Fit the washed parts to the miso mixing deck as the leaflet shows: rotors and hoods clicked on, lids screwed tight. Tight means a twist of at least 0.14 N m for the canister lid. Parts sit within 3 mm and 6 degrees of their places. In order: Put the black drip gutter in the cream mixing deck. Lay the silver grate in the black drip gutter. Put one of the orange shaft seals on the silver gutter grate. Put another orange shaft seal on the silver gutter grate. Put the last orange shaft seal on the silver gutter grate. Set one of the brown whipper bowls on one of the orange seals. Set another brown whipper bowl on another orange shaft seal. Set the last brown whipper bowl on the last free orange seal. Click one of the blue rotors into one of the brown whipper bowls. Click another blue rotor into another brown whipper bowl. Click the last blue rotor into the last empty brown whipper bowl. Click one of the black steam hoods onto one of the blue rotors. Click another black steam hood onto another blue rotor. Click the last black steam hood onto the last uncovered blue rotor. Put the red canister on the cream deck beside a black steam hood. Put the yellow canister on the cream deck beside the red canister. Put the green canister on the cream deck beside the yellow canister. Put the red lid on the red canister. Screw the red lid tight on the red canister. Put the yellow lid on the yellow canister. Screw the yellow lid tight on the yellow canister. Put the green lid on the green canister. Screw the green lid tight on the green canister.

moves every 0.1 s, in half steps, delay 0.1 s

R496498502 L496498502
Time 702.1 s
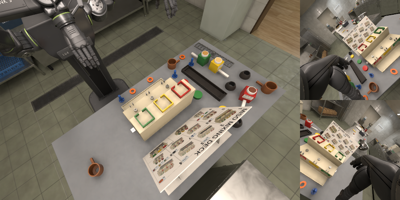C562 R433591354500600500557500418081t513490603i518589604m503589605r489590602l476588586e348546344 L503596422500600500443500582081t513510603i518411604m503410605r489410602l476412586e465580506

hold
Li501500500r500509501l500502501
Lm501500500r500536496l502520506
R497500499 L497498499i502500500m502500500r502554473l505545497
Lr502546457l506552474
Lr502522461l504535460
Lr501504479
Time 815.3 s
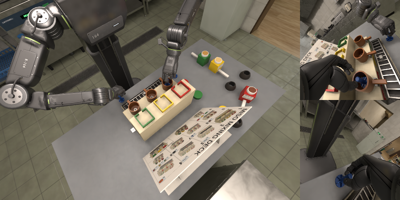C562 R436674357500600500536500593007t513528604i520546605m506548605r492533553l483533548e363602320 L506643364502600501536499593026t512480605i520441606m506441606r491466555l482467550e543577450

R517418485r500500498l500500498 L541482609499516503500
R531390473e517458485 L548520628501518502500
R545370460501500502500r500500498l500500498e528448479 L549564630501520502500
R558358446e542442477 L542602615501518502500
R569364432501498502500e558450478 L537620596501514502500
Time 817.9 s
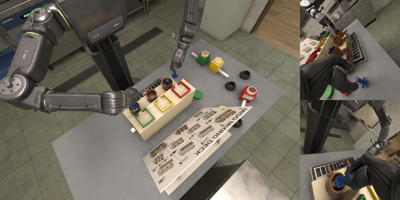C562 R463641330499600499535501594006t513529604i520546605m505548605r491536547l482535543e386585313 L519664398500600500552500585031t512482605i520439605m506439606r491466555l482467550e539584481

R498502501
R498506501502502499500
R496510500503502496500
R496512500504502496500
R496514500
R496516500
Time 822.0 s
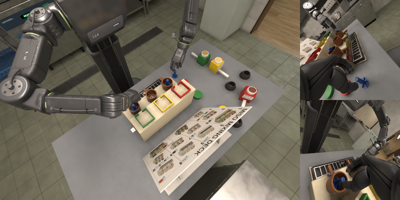C562 R463644330500600502536498593022t513522604i520557605m506556605r491534555l481533549e385588313 L519664398500600500552500585030t512482605i520439605m506439606r491466555l482467550e539584481

L499532494m500506500
L499544494t500495500i500505500m500506500
L500546496t500495500i500505500m500506500
L499540498t500495500i500505500m500506500
L498526501t500495500i500505500m500506500
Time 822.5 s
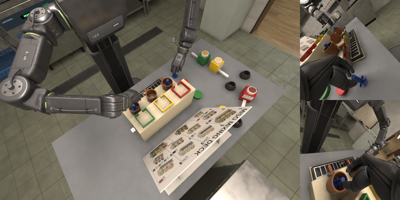C562 R463644330500600502536498593022t513522604i520557605m506556605r491534555l482533550e385588313 L519672397500600500552500585012t513473605i520447605m506449606r491466555l482467550e540586477

L498514501t500495500i500505500m500506500
R496500502 Lt500498499i500501500m500502499
Lt501494498i499502499m500502498
Lt501489496i498504498m499503497r500500498l500500498
Lt502487495i498506497m499505497l501500498
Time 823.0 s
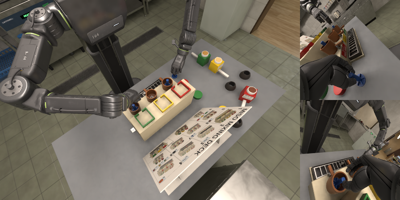C562 R463644330500600502536498593022t513522604i520557605m506556605r491534555l482533550e384588313 L519674397500600500552500585007t512471605i520449605m506453605r491466555l482467550e540588476

R496498500 L496496502i499506498r500500498
R481496489499506498500 L496484500t502488496i499507498r500500498l501500498e502490499
R462494474499514498500 L493468499t502489497m500504499r500500498e501482506
R427490447500528500500 L481450494t501490497i498509497m500503499r500500498l500500498
R395486423500538500500e390482512 L463434489500502500500
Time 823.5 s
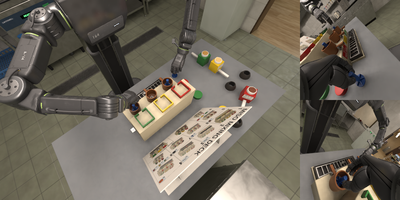C562 R460643327501600501540498591022t513522604i520557605m506556605r491534555l482533550e381587313 L519672397500600500552500585005t513469604i520448606m505454604r492466552l482467547e540586476

R370484404500548500500 L440412478500504500500r500500498l500500498
R358484394498552501500 L421392468500506500500
R352484391499554503500 L409382456500506500500
R352482391499554503500 L403382445500508500500r500499498l500499498
R352482391499554503500 L403390430500508500500e517458404
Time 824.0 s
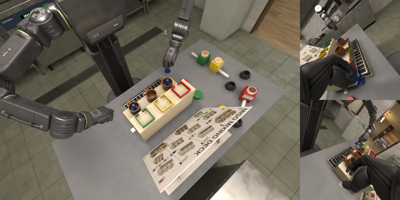C562 R433640307501600501569499572022t513522604i520557605m506556605r491534555l482533550e355584318 L505652391500600500555500584005t512469604i520449605m505455604r492466550l482467545e541581476

R353482390499554503500 L405402413501510502500
R356484391499554503500 L414426391501512502500
R362484399498552501500 L427450371498512501500m500502499r500499499l500499499
R387486418498542501500 L445480358498512501500
R420490442498530501500 L461504354498512501500
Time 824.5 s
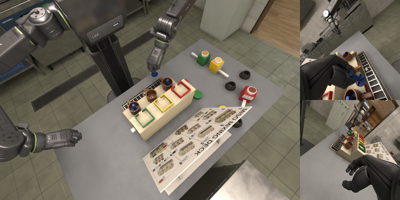C562 R404637284501600500591499541022t513522604i520557605m506556605r491534555l482533550e338582328 L488635369501600501561499579005t512469604i520449605m505454604r492465548l482465543e543573450

R455492469 L480518374e467514376
R480496487499508503500e498496501 L493524401496506502500e469518411
R495496498 L501524439
L504522471
R500498504500500500500
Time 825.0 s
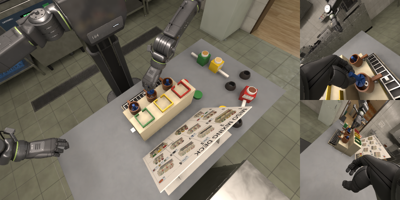C562 R396636278500600500595500532022t513522604i520557605m506556605r491534555l482533550e335581330 L485639347500600501565500576005t512469604i520449605m505454605r492464547l482465542e538575426

hold
hold
L501502502
hold
hold
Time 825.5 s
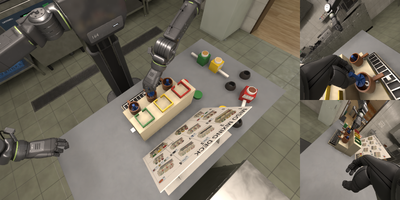C562 R396636278500600500595500532022t513522604i520557605m506556605r491534555l482533550e335581330 L485641346500600500565500576005t512469604i520449605m505454605r492464547l482465542e537577425

hold
Li499510497m500501500
R504496504 L503498505
hold
L503498505
hold
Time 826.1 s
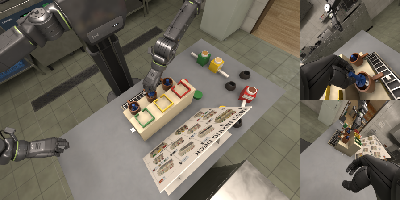C562 R396636278500600500595500532022t513522604i520557605m506556605r491534555l482533550e335581330 L485641347500600500565500576005t512469604i521449606m505454605r492464547l482465542e537577425

hold
hold
L501502502
L501506502502502504500
L501510502503502505500
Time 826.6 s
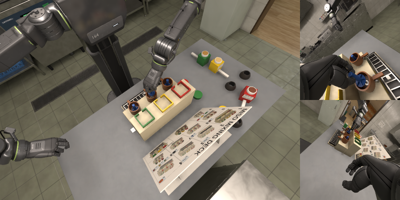C562 R396636278500600500595500532022t513522604i520557605m506556605r491534555l482533550e336581330 L485641347500600500565500576005t511469604i521449606m505453605r492464547l482465542e537577426

L499512503502502508500
L499514503
L499514503
L500514504
L500514504
